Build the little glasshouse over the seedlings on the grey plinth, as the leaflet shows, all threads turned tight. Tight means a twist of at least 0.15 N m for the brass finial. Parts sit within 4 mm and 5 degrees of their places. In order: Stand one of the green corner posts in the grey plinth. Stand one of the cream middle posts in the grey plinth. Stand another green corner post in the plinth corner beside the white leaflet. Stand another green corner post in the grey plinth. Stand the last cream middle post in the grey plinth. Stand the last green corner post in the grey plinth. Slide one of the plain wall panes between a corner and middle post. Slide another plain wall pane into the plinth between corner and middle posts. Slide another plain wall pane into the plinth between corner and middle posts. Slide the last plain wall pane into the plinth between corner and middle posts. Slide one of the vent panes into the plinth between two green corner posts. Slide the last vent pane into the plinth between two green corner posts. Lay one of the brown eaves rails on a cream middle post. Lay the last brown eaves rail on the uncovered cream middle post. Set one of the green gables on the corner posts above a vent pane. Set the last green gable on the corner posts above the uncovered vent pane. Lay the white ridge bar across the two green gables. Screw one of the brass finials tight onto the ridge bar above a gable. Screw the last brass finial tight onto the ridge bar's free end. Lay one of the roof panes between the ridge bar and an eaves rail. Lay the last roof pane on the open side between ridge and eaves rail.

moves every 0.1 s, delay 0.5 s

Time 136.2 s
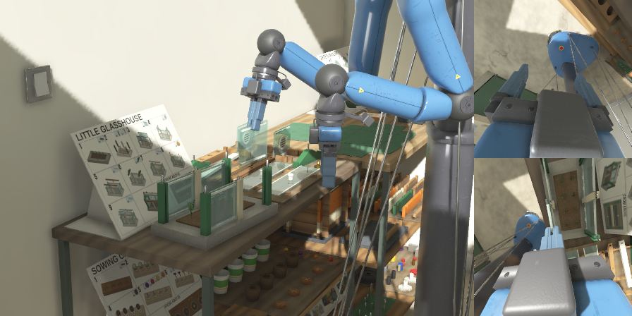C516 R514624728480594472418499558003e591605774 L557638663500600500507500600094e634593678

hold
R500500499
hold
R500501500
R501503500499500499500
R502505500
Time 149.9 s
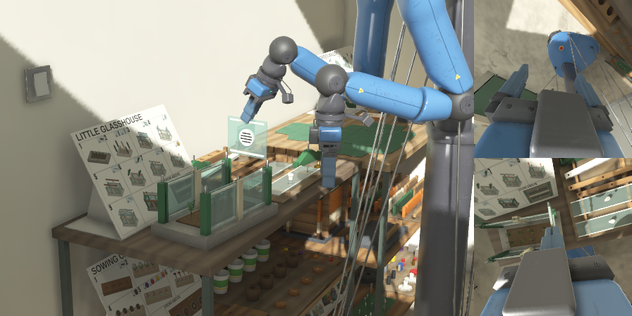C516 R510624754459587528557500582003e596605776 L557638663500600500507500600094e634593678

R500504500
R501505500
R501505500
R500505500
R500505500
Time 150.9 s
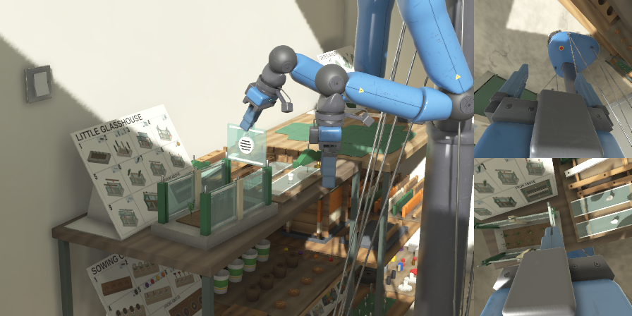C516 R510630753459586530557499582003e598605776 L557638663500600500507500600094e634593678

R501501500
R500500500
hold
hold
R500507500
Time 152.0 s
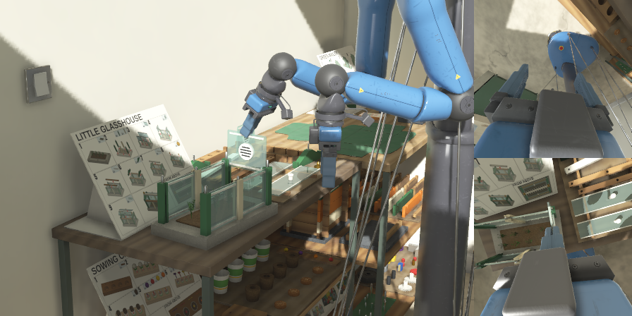C516 R510635753459586530557499582003e599605777 L557638663500600500507500600094e634593678

R500521500
R500515500
R500510500
R501507501500500499500
R501508501
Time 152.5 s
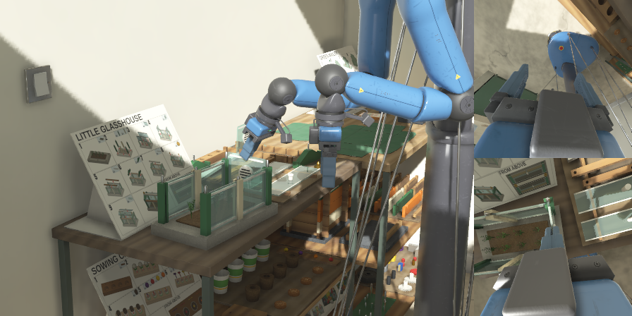C516 R510653754459586530557499582003e601605779 L557638663500600500507500600094e634593678

hold
hold
R501504501
R501502501499500499513
R501501501
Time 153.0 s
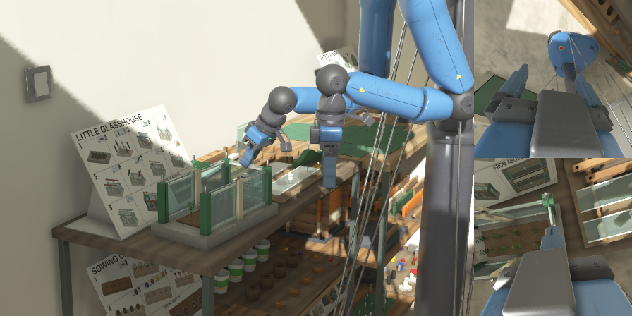C516 R510656753458586530557499582003e601605779 L558638663500600500507500600094e634593678

hold
hold
hold
R500500500500500499500
R500497500
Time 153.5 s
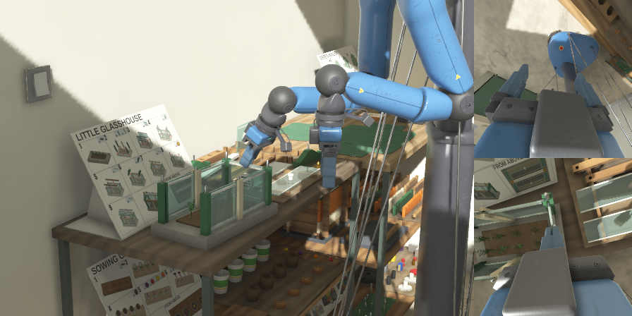C516 R510656754458586530557499582003e601605779 L557638663500600500507500600094e634593678

R500486500
R500475501500500500504
R500471507500502500500
R500474516500505500500
R501485535499511499500
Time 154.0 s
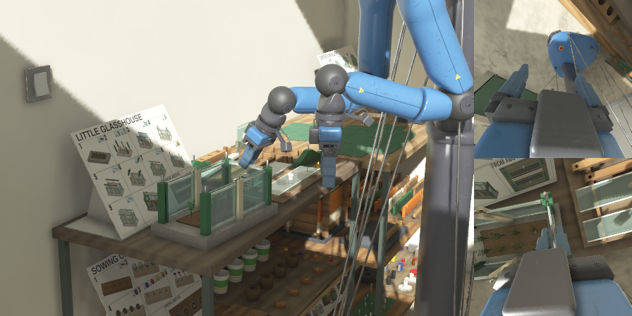C516 R510656754459586530557499582016e601605779 L557638663500600500507500600094e634593678

R501496553499516498500
R502502561498519499500
R502505560498518499500
R502503547499513499500
R501500531500508500500
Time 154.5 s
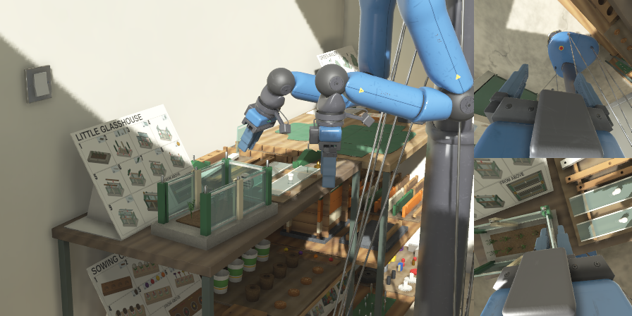C516 R510643762462587532564499577020e602605779 L557638663500600500507500600094e634593678

R501499516
R500500505501501500500
hold
hold
hold
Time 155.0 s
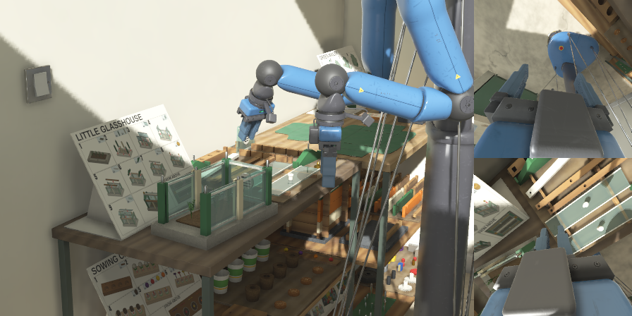C516 R511645788473589537582500558020e604605778 L557638663500600500507500600094e634593678

R500505500e500505500 L500505500e500505500
R500513500e500513500 L500513500e500513500
R500520500e501519500 L500520500e500519500
R500524500e501521500 L500524500e501520500
R500525500e501521500 L500525500e501520500
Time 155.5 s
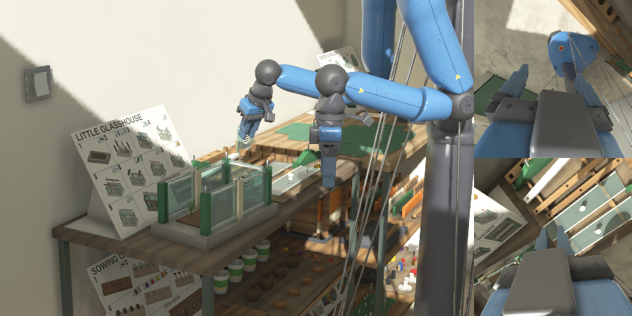C516 R511645790474589539583500556020e604605778 L557638663500600500507500600094e634593678

R501521500e501520500 L500521500e500520500
R500515500e500520500 L500515500e499520500
R500507500e499514500 Le499515500
L500501500
hold
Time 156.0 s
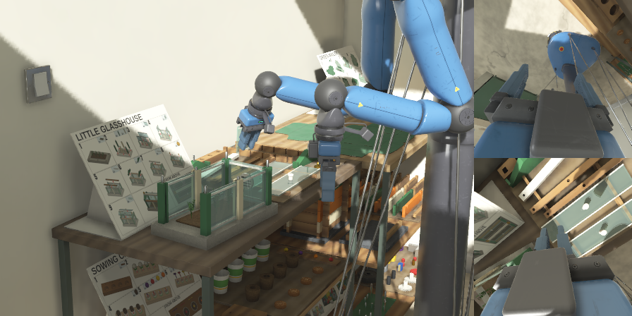C516 R510654790474589539583500556020e604612778 L557648663500600500507500600094e635600678

hold
hold
R500499512500502500500
R501497526500504500500
R501495541499508500500
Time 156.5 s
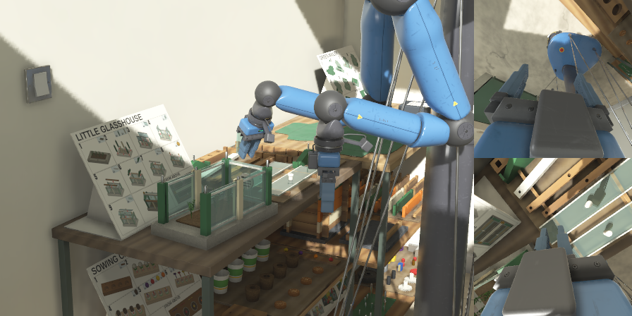C516 R511660790474589539583500556020e604620778 L557653663500600500507500600094e634609678

R501494552498512499500
R501493558498515499500
R501492560499517500500
R502491560499519500500
R503490560498521500500
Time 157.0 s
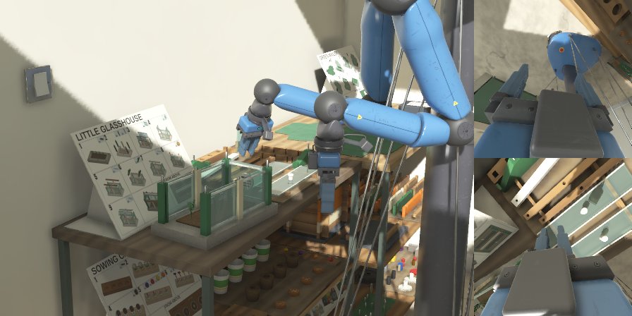C516 R511659801477589540586500550020e603620777 L557653663500600500507500600094e634608678

R502490560498522500500
R502491560498522500500
R502491559498522500500
R502491559498522500500
R501491560498521501500
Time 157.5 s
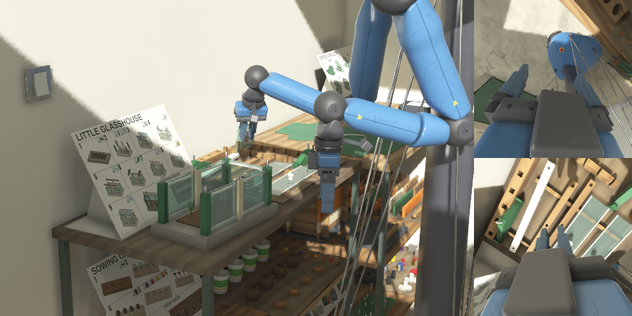C516 R511655831489591541597501523020e593620779 L557653663500600500507500600094e634608678

R501492559498519501500
R501493559498518501500
R501496558499516501500
R501501551500512501500
R500506540500508501500
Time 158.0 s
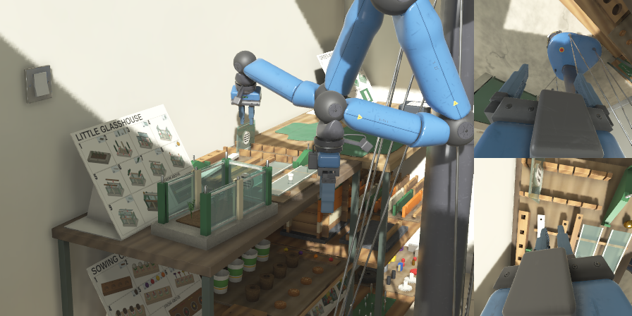C516 R512650864505593538598502482020e574615794 L557653663500600500507500600094e634608678

R500511524500505501500
R499514509
R499510500
hold
hold
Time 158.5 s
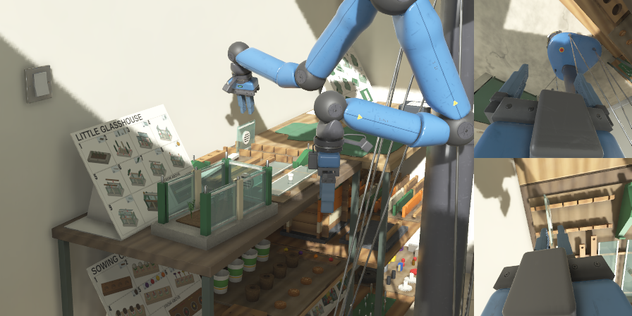C516 R513650896514594532588502453020e559600819 L557653663500600500507500600094e634608678

hold
R499508501
R498516501
R498519500
R499518500
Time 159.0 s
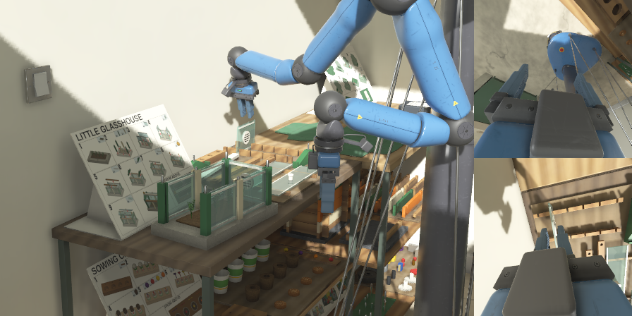C516 R513653898514594532588503452020e559598821 L557653663500600500507500600094e634608678

R500514500
R500509500
hold
hold
R501500500500500500480
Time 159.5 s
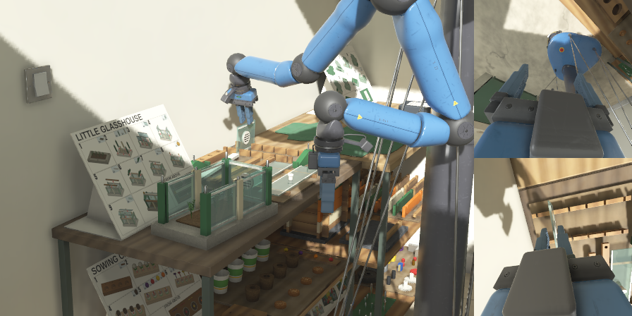C516 R512660898514594531588503452020e558598821 L557653663500600500507500600094e634608678

hold
hold
hold
hold
hold
R500499499
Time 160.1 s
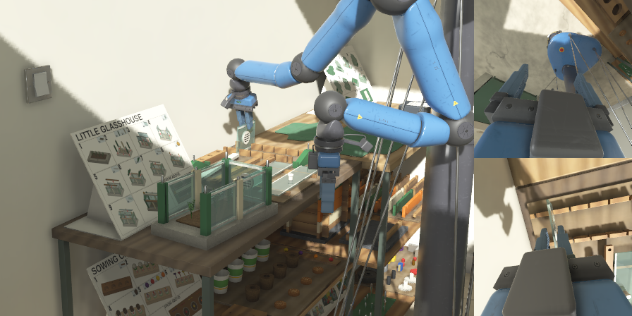C516 R513664899514594532588503452020e558597822 L557653663500600500507500600094e634608678

R500494499
R500489500
R500484500
R500481500
R500484500
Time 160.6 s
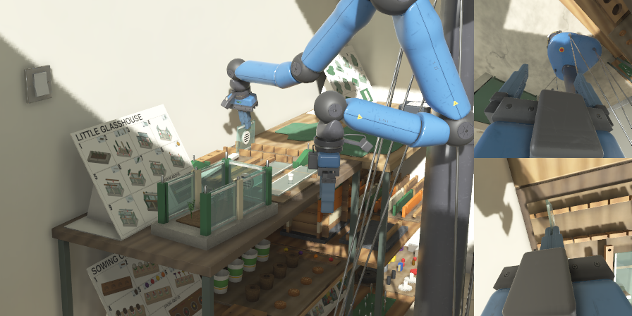C516 R513664898514594532588503452003e558597822 L557653663500600500507500600094e634608678

R500491500
R500496500
hold
hold
R495494491500499500500
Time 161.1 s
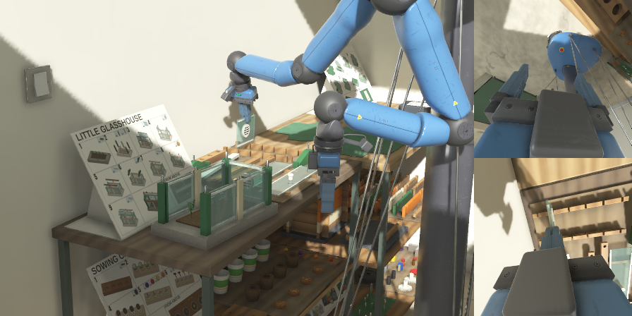C516 R513656898514594532588503452003e558598821 L557653663500600500507500600094e634608678

R490488479500497500500
R484486464500495500500
R480486451500493500500
R479486444500491500500
R480487442499490499500
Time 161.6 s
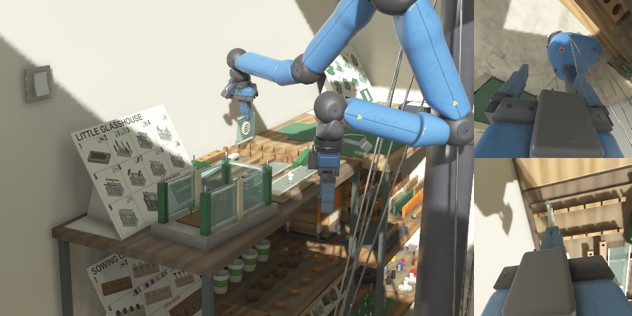C516 R512655898514594532588503452003e558598821 L557653663500600500507500600094e634608678

R481488442499490499500
R481489442499489500500
R482489441500487500500
R483488440500486499500
R483488440499486499500
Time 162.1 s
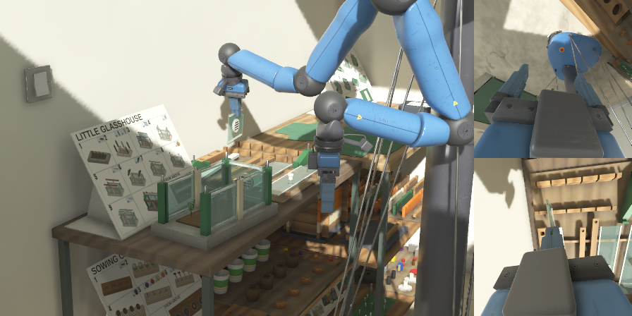C516 R502647874510594534593503464003e559605808 L557653663500600500507500600094e634608678

R483488440499486500500
R484488440500485501500
R485489440500484501500
R485489440501483502500
R485488439501483503500
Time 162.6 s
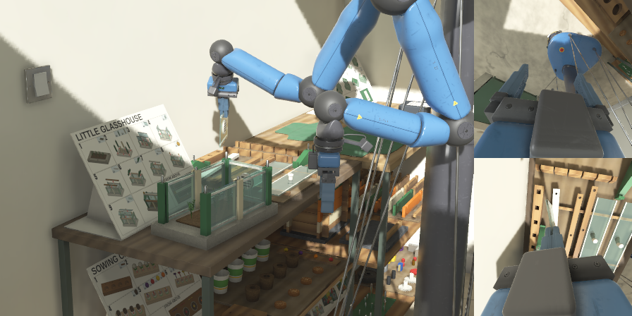C516 R493640841502594535599502487003e561611793 L557653663500600500507500600094e634608678

R485488439500483504500
R485488439500483503500
R486489438500483503500
R487489438500483502500
R488489438500484501500
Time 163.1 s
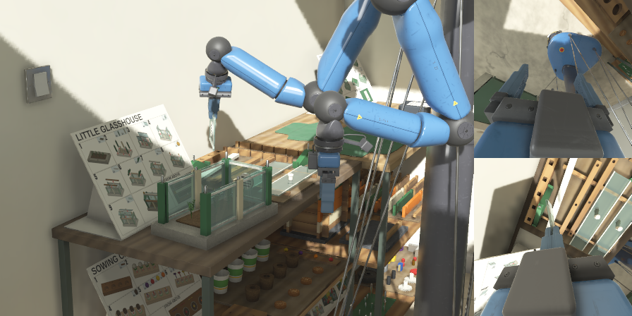C516 R484634808489593535598505517003e563613782 L557653663500600500507500600094e634608678

R489489437500485501500
R490490437500485501500
R491491438500486500500
R491491438500487498500
R492491437500488497500
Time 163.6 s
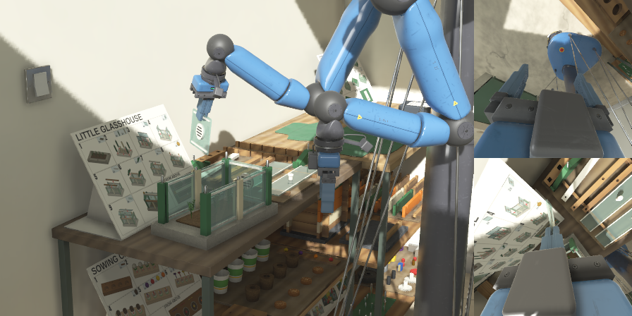C516 R477628774474592530588509547003e562612771 L557653663500600500507500600094e634608678

R494492437500489497500
R496493438501490496500
R497495438501492495500
R498497439501493496500
R499501446501494498500
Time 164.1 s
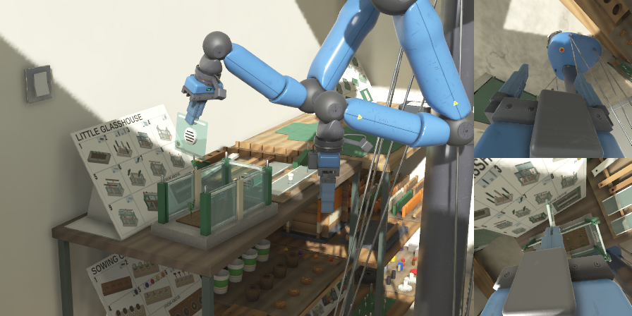C516 R472622739469592523572507569003e555607758 L557653663500600500507500600094e634608678

R500505457500495499500
R500510475499497500500
R500513491
R500509500
R500503501
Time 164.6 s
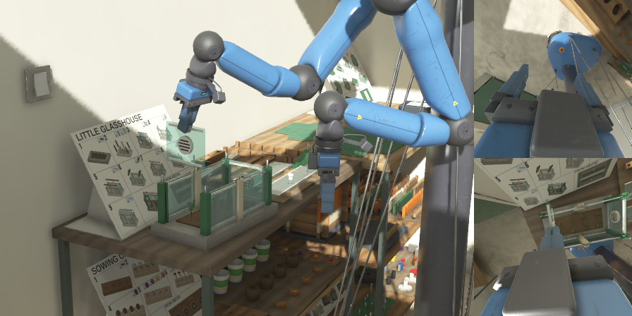C516 R470620705472594521561500579003e547594740 L557653663500600500507500600094e634608678

hold
hold
R499500500
R498501501
R497502502501499499500
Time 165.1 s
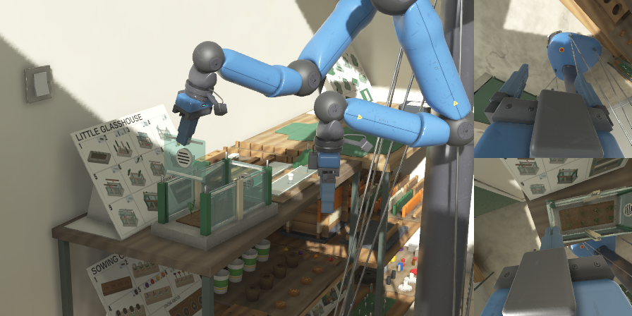C516 R470625696471594520558500582003e546590734 L557653663500600500507500600094e634608678

R498504502
R500505501500500500500
R501505500
R500504500
R500504500
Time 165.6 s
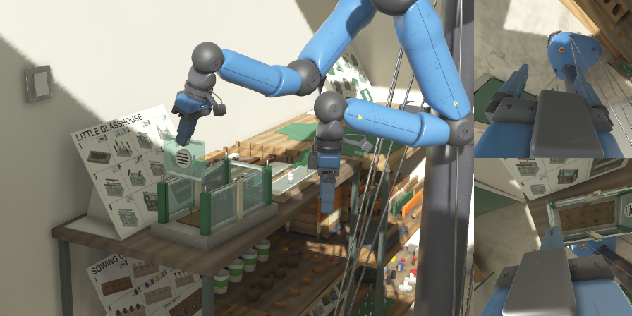C516 R470625696472594520558500582003e546590734 L557653663500600500507500600094e634608678

R500505500
R500505500
R500505500
R501504500
R501504500
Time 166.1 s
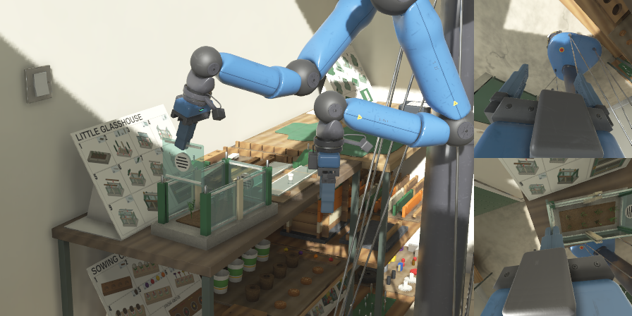C516 R469628696472594520557499582003e546590734 L557653663500600500507500600094e634608678

R500505500
R500505501
R500504501
R500504500
R500503500
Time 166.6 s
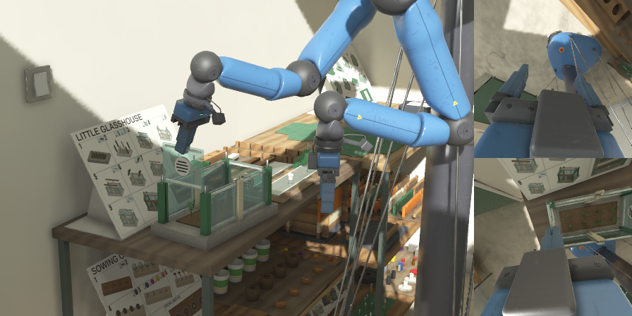C516 R469631696472594520557499582003e546590734 L557653663500600500507500600094e634608678

hold
hold
hold
hold
R501507500
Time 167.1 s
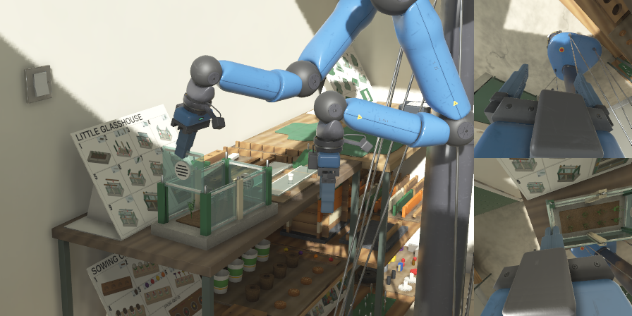C516 R469633696472594520557499582003e547591734 L557653663500600500507500600094e634608678

R501516500
R500525500
R500530500
R500533500
R500532500
R500527500
R500521500
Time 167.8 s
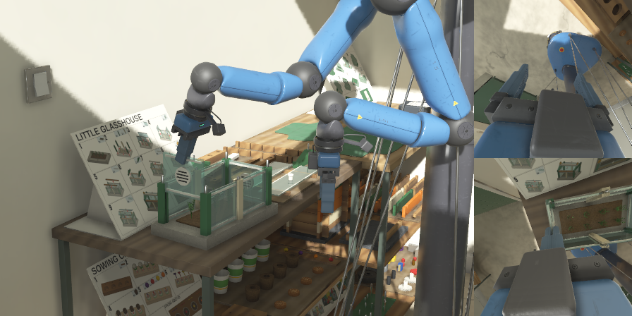C516 R469638696472594520557499582003e547591735 L557653663500600500507500600094e634608678

R500514500
R500509500
R501505500
hold
hold
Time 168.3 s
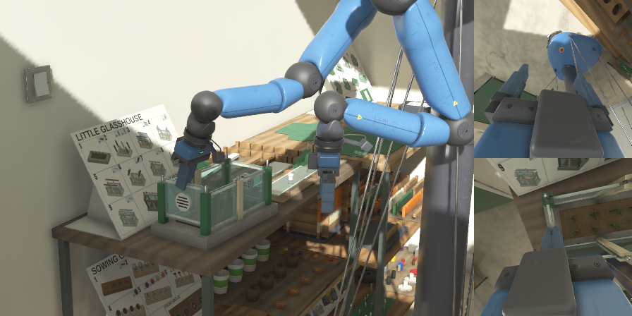C516 R469655696472594520557499582003e547592735 L557653663500600500507500600094e634608678

R500501501500500500513
hold
hold
hold
hold
R500499500
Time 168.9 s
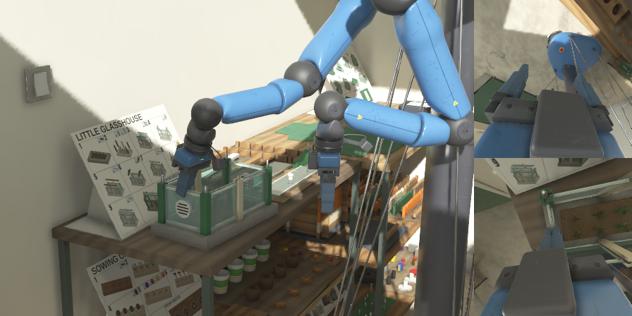C516 R469659696472594520557500582003e547591735 L557653663500600500507500600094e634608678

R500492500
R500480499
R500474503500499500500
R500474509500498500500
R501477524500495499508
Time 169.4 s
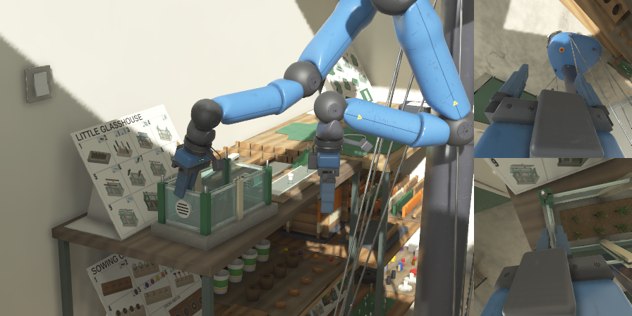C516 R469659697472594520557499582016e547591735 L557653663500600500507500600094e634608678

R502482542500490499500
R504488555500486499500
R507494561500483499500
R509498563500480499500
R512502562500478499500
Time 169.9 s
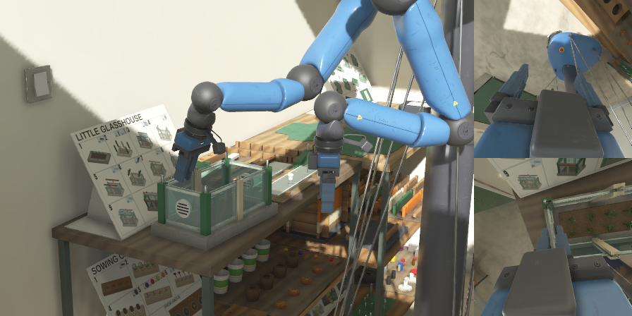C516 R469648699471594519555500583016e548594737 L557653663500600500507500600094e634608678

R514504561500476499500
R515506561501475499500
R516509560501475498500
R518511559501474498500
R519511558501473499500
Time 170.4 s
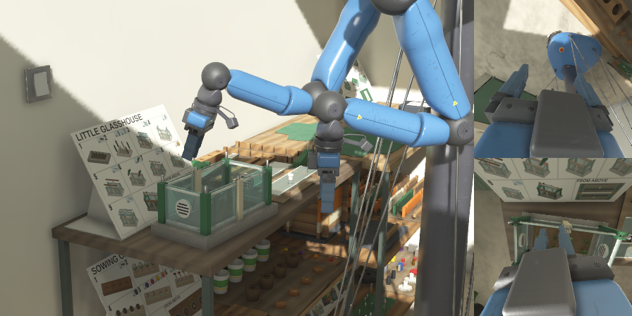C516 R473643730468595508526500596024e559608756 L557653663500600500507500600094e634608678

R521512557501473499500
R522514557501474498500
R524516556501474498500
R525518555501475499500
R526518555502476499500
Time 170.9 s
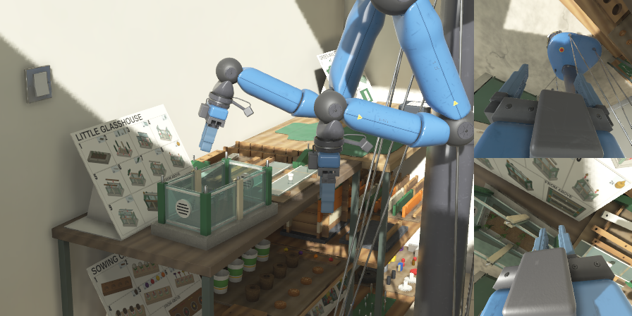C516 R483648766471595492473500596024e576617776 L557653663500600500507500600094e634608678

R528520554502478499500
R529522552501481499500
R530525548501483499500
R528526541502486499500
R521525529502491499500
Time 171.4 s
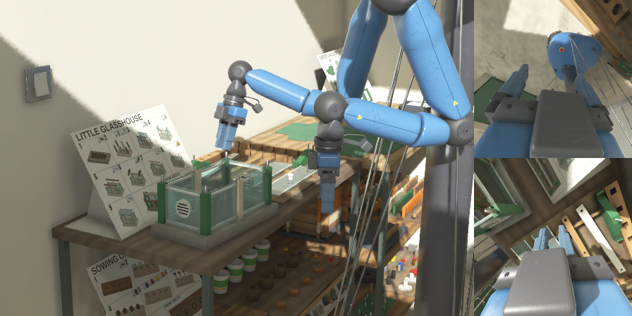C516 R495656795478596481434500575024e581618782 L557653663500600500507500600094e634608678

R511522515502495499500
R504516505
hold
R500501500
R500500500500500500500
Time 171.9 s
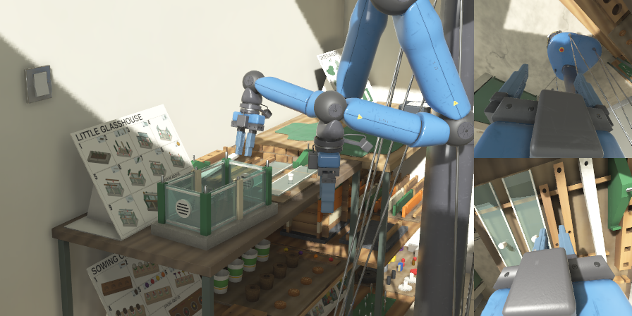C516 R510669820486596477414500551024e583618787 L557653663500600500507500600094e634608678

hold
R500501501
R500504501
R500507501
R500509501
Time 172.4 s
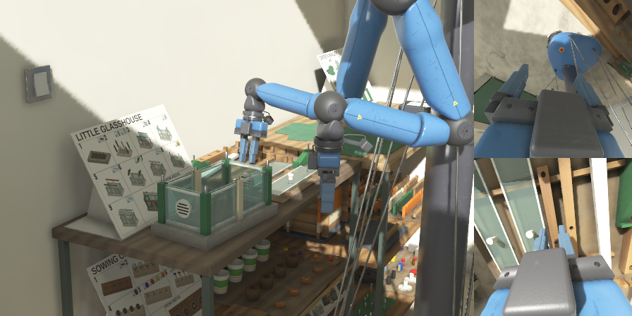C516 R512674822487597477412500548024e584618788 L557653663500600500507500600094e634608678

R500510500
R500510500
R500510500
R500510500
R500509500
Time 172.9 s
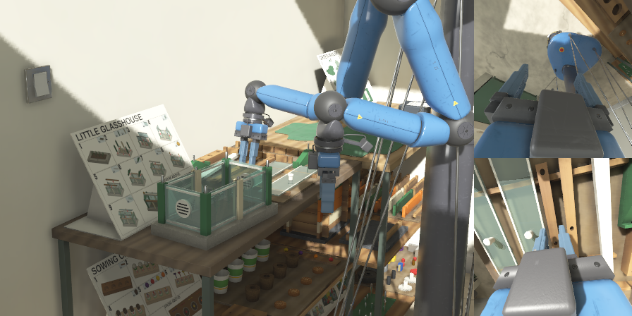C516 R512677823487597477412500548024e583618788 L557653663500600500507500600094e634608678

R500507500
R500508500500500500476
hold
hold
hold
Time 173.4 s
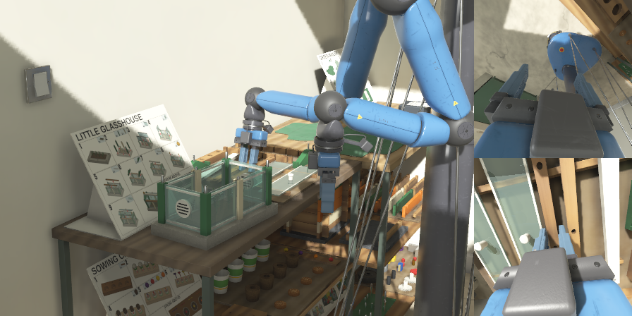C516 R512682823487597477412500548025e583618789 L557653663500600500507500600094e634608678

hold
hold
R500506500
R500503499
R500498499
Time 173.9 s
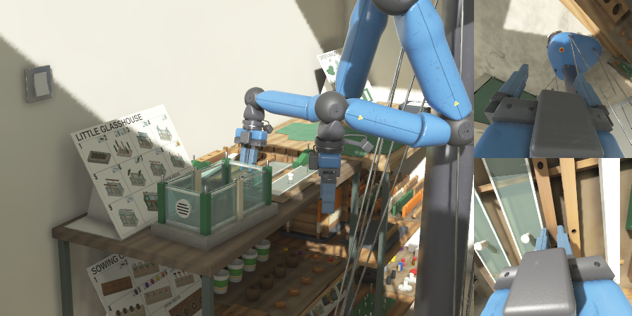C516 R512682823488597477412501548019e582618789 L557653663500600500507500600094e634608678

R500491499
R501487500
R501490500
R500495499
hold
hold
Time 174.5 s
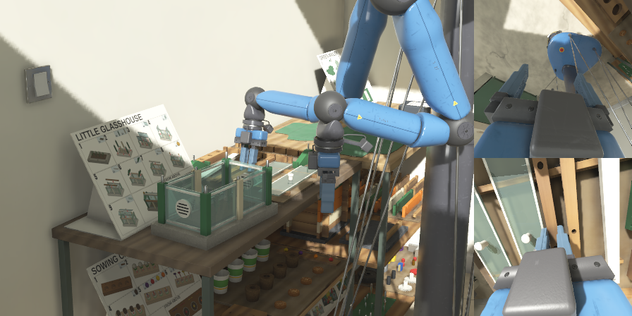C516 R512681823488597477412500548019e583618788 L557653663500600500507500600094e634609678

hold
hold
R498488495
R494475488
R489466476500501500500
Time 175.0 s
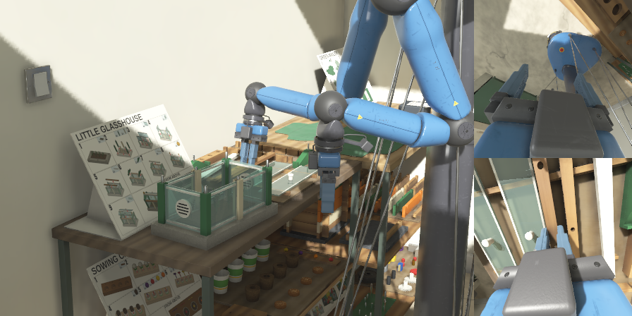C516 R512678823487597477412500548019e583618788 L557653663500600500507500600094e634608678

R484462463
R482463454499501500500
R482466449499501500500
R484468446499501499500
R485470445499502500500
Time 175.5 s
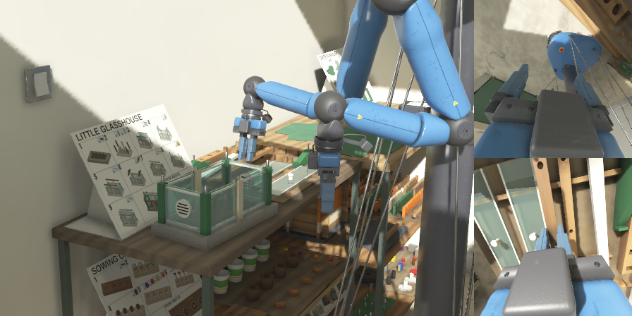C516 R510671819487597478413500549019e583618787 L557653663500600500507500600094e634608678

R486474443
R487477441499502501500
R489479439499502501500
R491481438499502501500
R494485437499502500500
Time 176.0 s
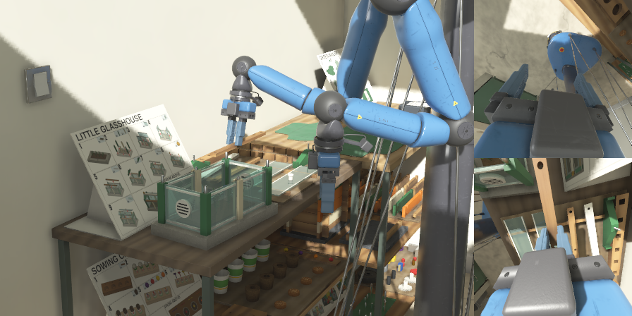C516 R501651792487597478414500551019e582618783 L557653663500600500507500600094e634608678

R496487436499502500500
R499491436499501499500
R502495436499501498500
R505499435
R507504437499501500500
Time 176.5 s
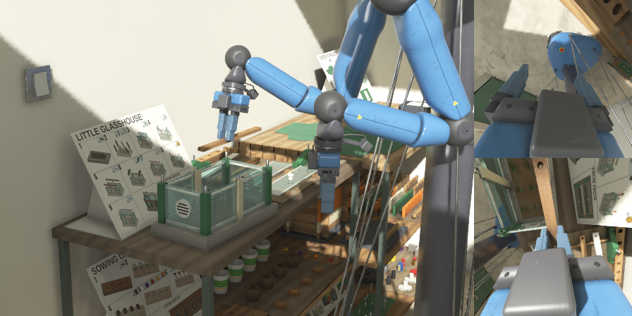C516 R495640760485596478416499554019e577618777 L557653663500600500507500600094e634608678

R510510444
R511514453500501500500
R508518471
R504518488
R501511497
